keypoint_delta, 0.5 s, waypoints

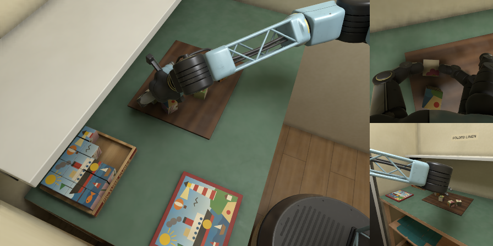R -101 688 570, -46 77 45, 68 -2 74, 32, tips 0 -29 157, 30 116 164, 0 26 160, -30 115 165. Camera 738, 1 84 54, 100 -1 0

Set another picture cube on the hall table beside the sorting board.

R508454493508499506486499485t500501499i500495503m500498499r500496503
